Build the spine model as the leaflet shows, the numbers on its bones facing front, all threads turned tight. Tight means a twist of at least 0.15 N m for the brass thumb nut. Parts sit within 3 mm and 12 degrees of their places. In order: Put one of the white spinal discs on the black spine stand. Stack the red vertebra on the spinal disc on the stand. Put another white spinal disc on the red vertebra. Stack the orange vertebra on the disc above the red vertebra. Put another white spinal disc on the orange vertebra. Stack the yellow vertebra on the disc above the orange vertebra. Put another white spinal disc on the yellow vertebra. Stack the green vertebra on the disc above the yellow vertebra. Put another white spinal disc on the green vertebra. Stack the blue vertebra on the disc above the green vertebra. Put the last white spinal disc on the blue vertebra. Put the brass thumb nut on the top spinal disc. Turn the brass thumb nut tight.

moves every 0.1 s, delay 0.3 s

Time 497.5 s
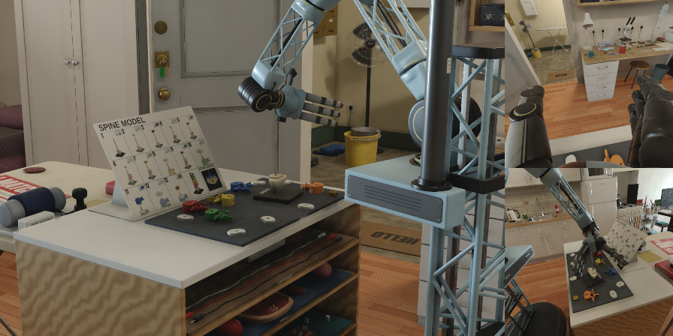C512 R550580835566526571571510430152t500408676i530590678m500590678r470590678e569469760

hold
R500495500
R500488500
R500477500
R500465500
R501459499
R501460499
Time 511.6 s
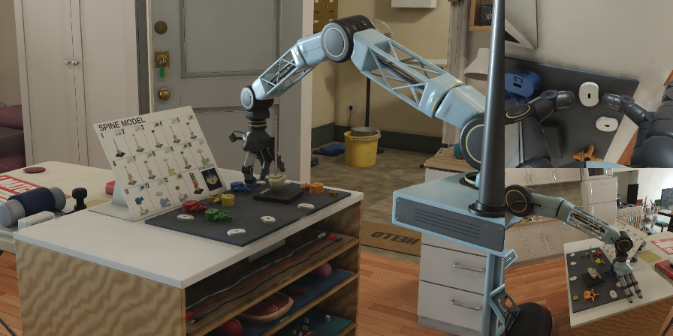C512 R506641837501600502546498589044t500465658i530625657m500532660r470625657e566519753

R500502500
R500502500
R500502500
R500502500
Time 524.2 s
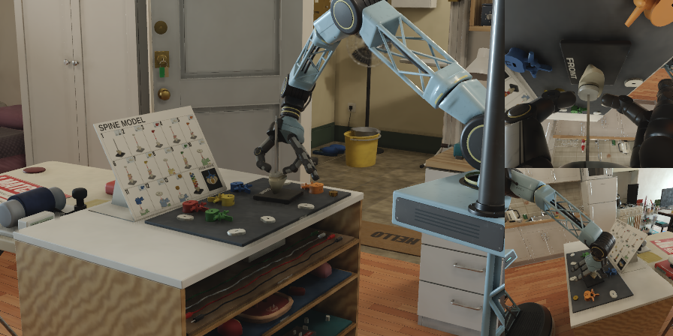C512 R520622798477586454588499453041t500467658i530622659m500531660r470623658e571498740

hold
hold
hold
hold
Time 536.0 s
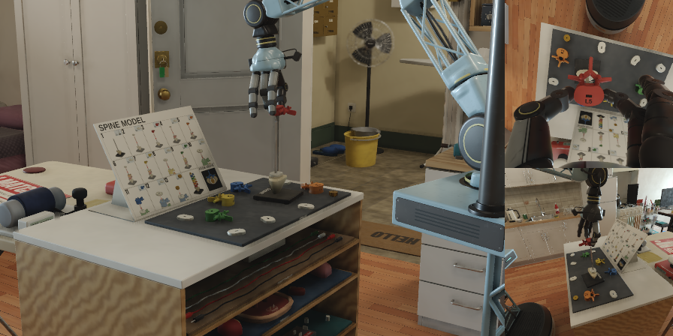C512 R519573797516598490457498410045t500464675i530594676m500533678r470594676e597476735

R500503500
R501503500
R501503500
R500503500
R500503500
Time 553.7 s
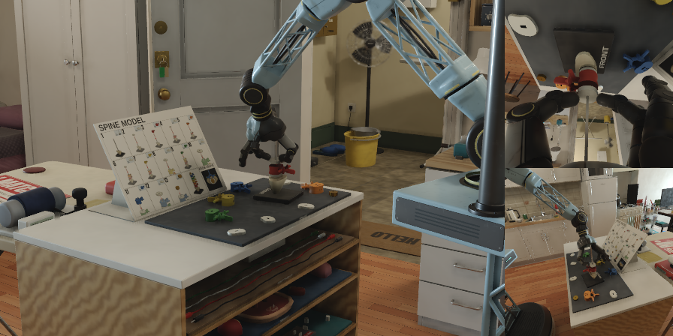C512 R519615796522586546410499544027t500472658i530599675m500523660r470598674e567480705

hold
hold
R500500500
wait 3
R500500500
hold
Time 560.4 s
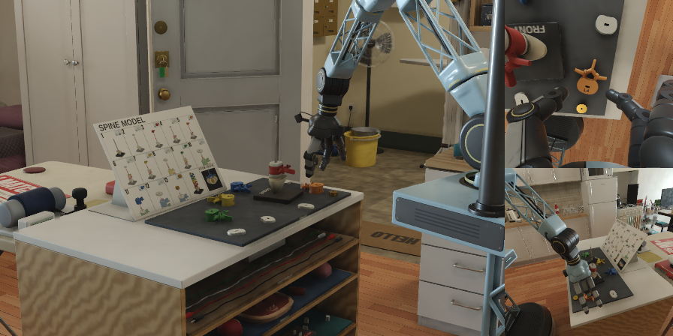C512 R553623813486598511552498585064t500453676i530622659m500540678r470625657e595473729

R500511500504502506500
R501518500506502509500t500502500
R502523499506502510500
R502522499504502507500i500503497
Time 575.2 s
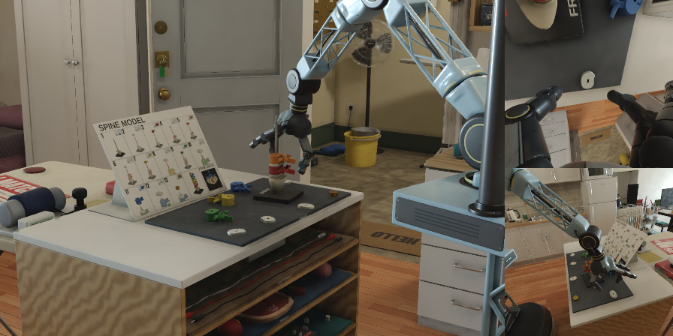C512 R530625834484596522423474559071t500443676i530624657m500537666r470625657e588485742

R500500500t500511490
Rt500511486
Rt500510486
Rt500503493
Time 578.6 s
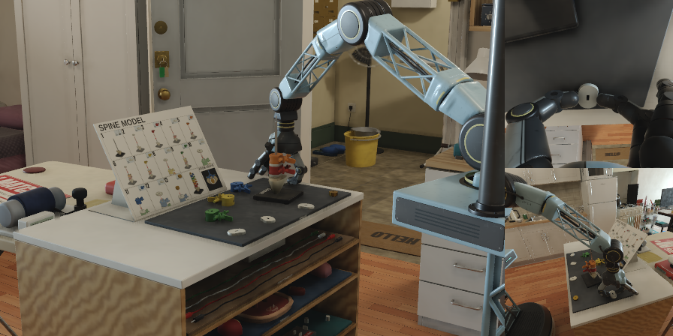C512 R527642838499600501423498564027t500472658i530615664m500522659r470618663e577508754

R501470498503511503500t500505498i500495503m500494498r500493505
R501460495505519506500i500494504m500493497r500492505
R500458493506526508500t500506498i500494504m500491497r500494504
R501459492506531509500i500493504m500490496r500494504
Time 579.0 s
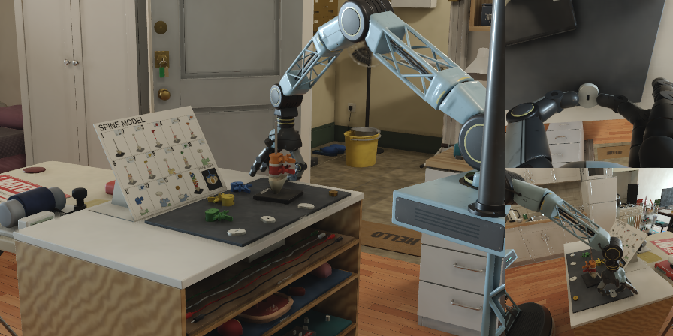C512 R528636838497600503428496569027t500472658i530610668m500522660r470615665e579503751

R500461492505533511500r500492505
R500462491503533511500t500507497i500495502m500489495
R501462491501533511500i500495502
R500462490499533511500i500494503r500496502
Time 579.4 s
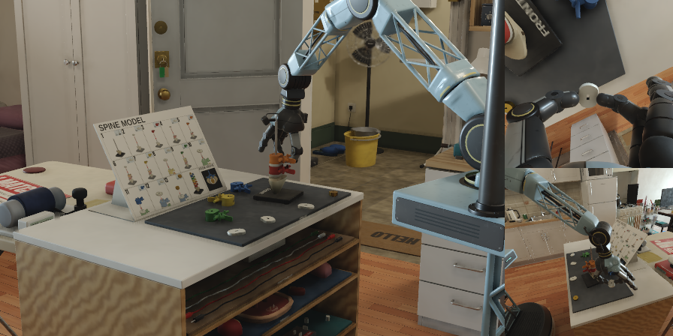C512 R527618835487598516467481592027t500472658i530602673m500522660r470606671e582487738

R499461488498534511500
R499462486497534511500
R498463484495533511500r500497501
R498464482493533510500
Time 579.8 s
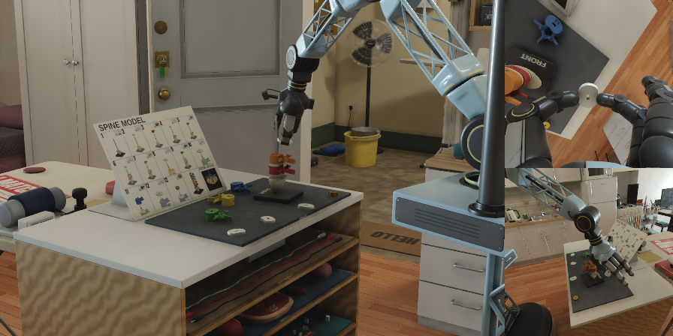C512 R527601830481595524521480596027t500472658i530596676m500522660r470600674e584476724

R497465478492533509500e497487466
R495468474492533508500i500499500r500497501
R494471471490534507500
R494476471489534505500
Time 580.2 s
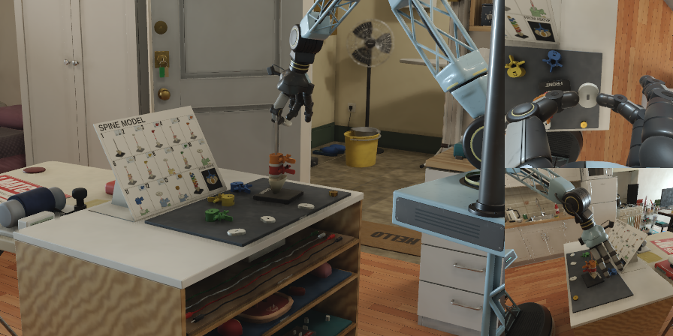C512 R527585822479594526568495574027t500472658i530595676m500522660r470597675e585469710

R492482470488533502500
R491487469487532500500
R490493469486533498500
R489497470486533496500
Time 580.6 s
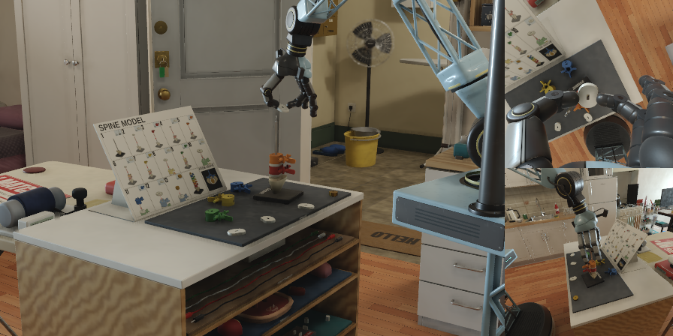C512 R524574809483596521595511529027t500472658i530594676m500522660r470595676e583466697

R487503471487531493500
R488506475488528492500
R491507482491520494500
R494506489494512496500
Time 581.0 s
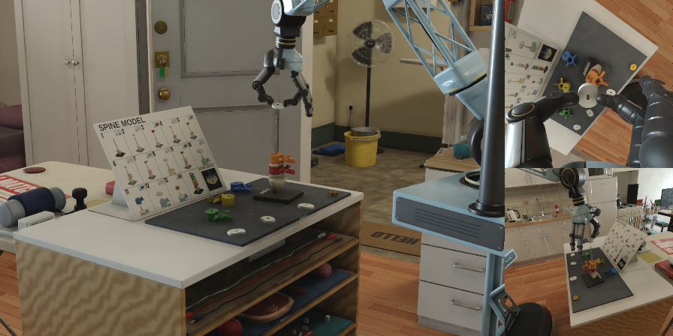C512 R520572796494600508597507478027t500472658i530594676m500522660r470595676e574471691

hold
R500501499499501499500
R501500500
hold
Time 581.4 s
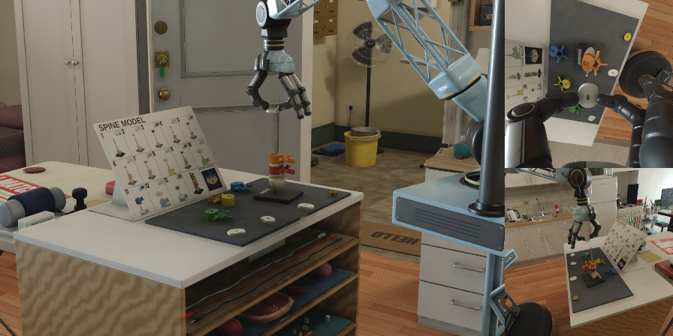C512 R517574790501600499590498457027t500472658i530594676m500522660r470595676e567475691

R501501503500500501500
R504501510502500504500
R507502515503500506500
R508506515503500506500
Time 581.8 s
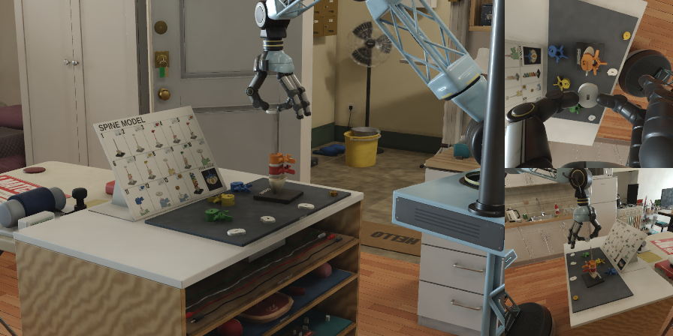C512 R517574791500600499590499457027t500472658i530594676m500522660r470595676e567475691

R506509512502500505500
R503506506502500503500
hold
hold
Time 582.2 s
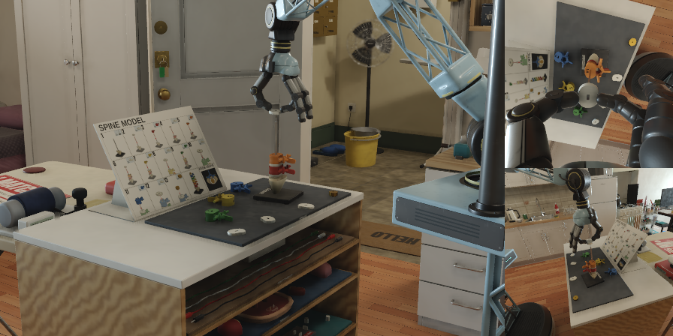C512 R520577797493600503590508457027t500472658i530594676m500522660r470595676e570474694

hold
hold
R500500500
R500501500
R500502501
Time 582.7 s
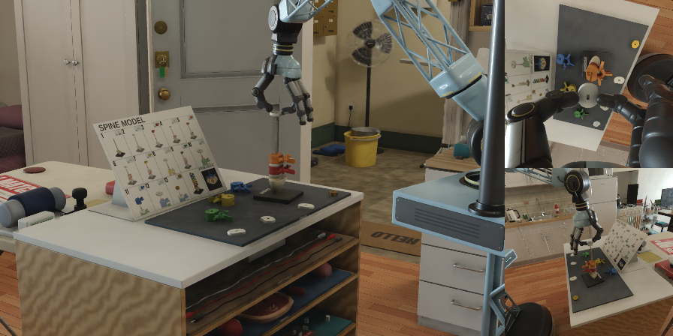C512 R520577797492600504590509457027t500472658i530594676m500522660r470595676e571473693

R500503500
R500504500
R500505500
R500505500
R501505500
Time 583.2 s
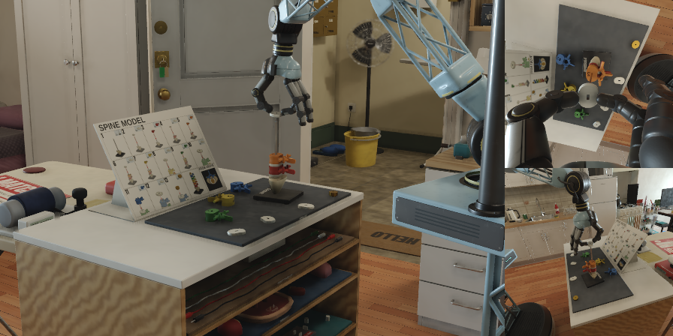C512 R520578797492600504590509457027t500472658i530594676m500522660r470595676e570474694

R501505500
R501505500
R500505500499500499500
R500505500498500497500
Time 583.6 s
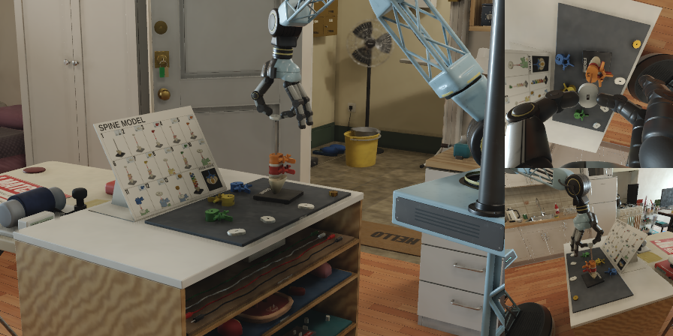C512 R520581797492600504590509457027t500472658i530594676m500522660r470595676e570474694

R499505501498500496500
R499505501498500497500
R499503500499500498500
R500501500
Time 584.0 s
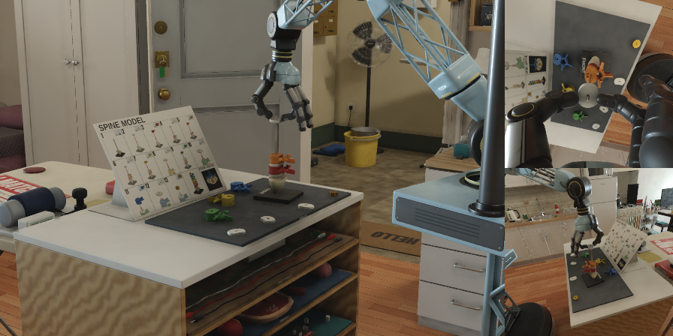C512 R520583797495600502590505457027t500472658i530594676m500522660r470595676e567477695

hold
hold
R500504500497500500500
R500510501494500500500t500506498m500491496
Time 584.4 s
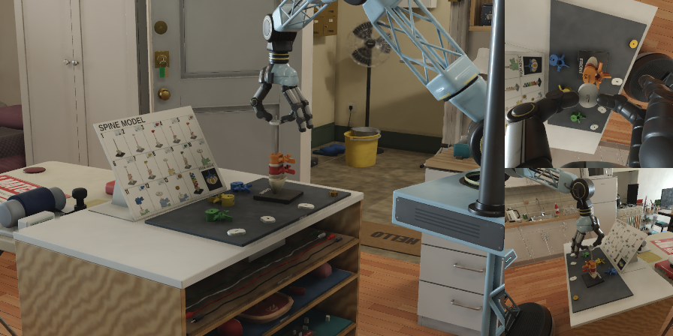C512 R520584797498600501590503457027t500472658i530594676m500522660r470595676e566478696

R499518502489500502500t500505498m500492497
R500523502484500505500
R501525503480500508500m500493497e499520544
R501526503479500510500t500504498
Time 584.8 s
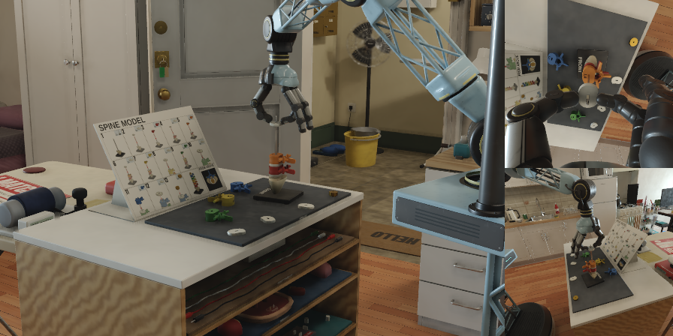C512 R520587797497600495590500457027t500472658i530594676m500522660r470595676e564481702

R501527502480500510500i500501500r500501500
R502526502482500510500i500502499
R501523501488500507500i500502499r500502499
R500518501494500504500i500502499m500493497r500502499
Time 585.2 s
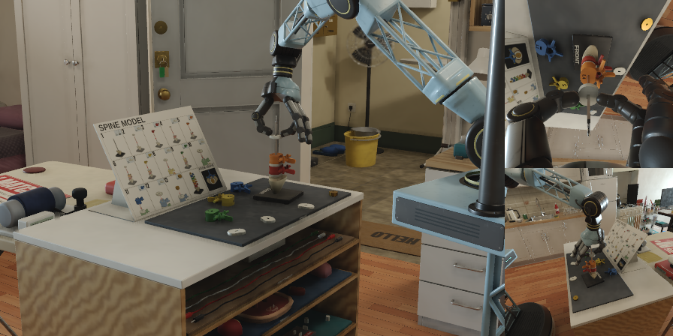C512 R520598797487593467590498457027t500473658i530594676m500523661r470595676e564490722

R500512500i500502499r500502499
R500508500i500502499r500502499
Ri500502499r500502499
hold
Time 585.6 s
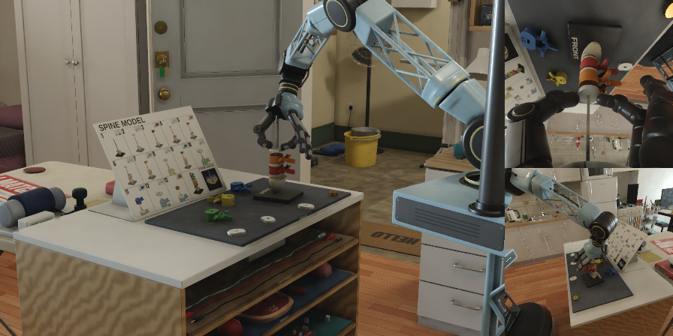C512 R520607798479586453591499458027t500473658i530597675m500523661r470597675e565496731

R500502500
hold
R500500500
hold
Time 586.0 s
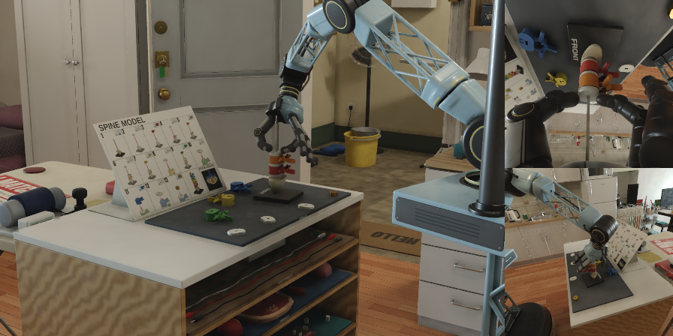C512 R520608798479586453591499458027t500473658i530598674m500523660r470598675e565497731

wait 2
Rt500503499i500501500m500494497
Rt500501500m500498499
Rt500499500i500499500m500501500
Ri500499500
Rt500498500
Rm500502500
Rt500497500m500503500
Rm500504500
Rt500499500i500503498r500503498
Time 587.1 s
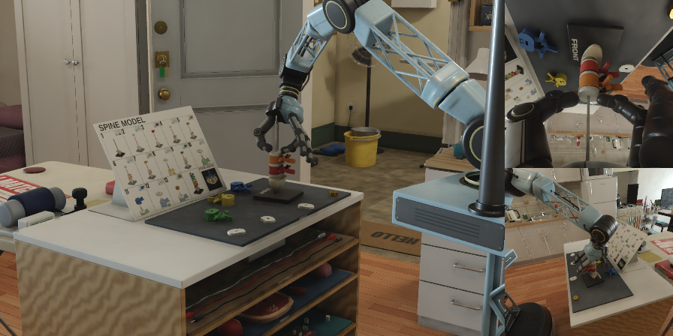C512 R520608798479586453591499458029t500471658i530598674m500524660r470599674e565496731

Ri500513493r500514492
Rt500501500i500516491r500519488
R500499500t500497500i500519488m500503500r500519487
R501498500t500496500i500513490m500504500r500513490
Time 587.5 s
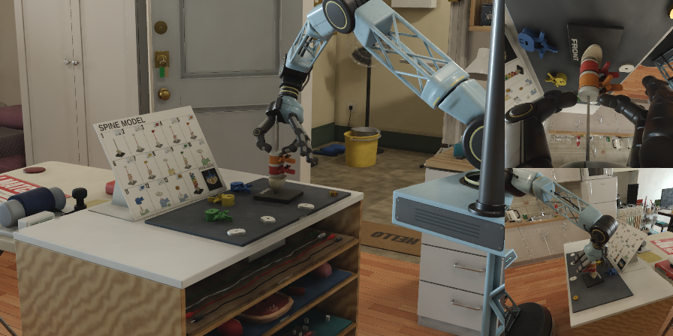C512 R520608798479586453591499458034t500470658i530605671m500527661r470606670e565496731

R501495501i500510492r500508494
R501492502t500498500i500506495r500505496
R501488503i500504497
R502487504
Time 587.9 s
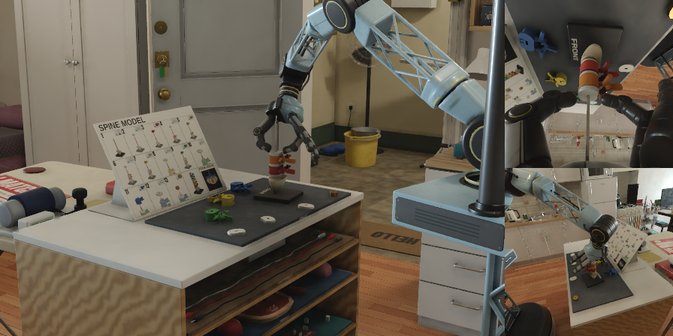C512 R520607798479586453591499458040t500467658i530620660m500530661r470622659e565496731

R502491503
R500497501499500500500
hold
hold
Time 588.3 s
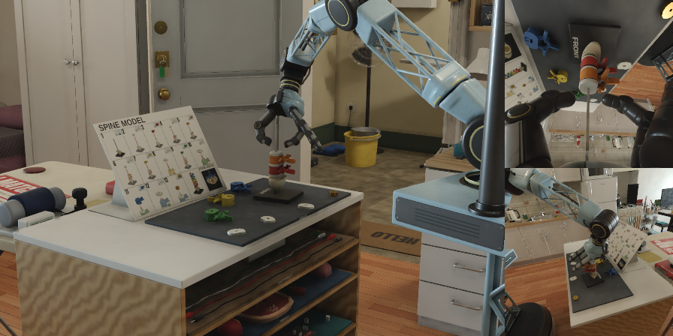C512 R521602799479586453590499457042t500466658i530625657m500531661r470624657e567495731

hold
Rt500496505m500505504
Rt500481516m500521515
Rt500460520m500543519
Rt500450514m500546513
